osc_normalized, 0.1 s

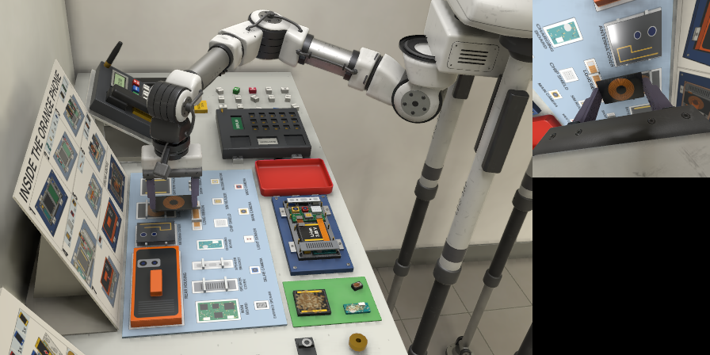R 733 254 39, -1 0 -100, 98 22 -1, 71. Base. Camera 538 1168 777, 1 -81 -58, -100 -7 7

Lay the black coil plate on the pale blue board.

[0.055, -0.006, -0.015, 0.000, 0.000, 0.000, -0.14, 0.000, 0.000, 0.000]
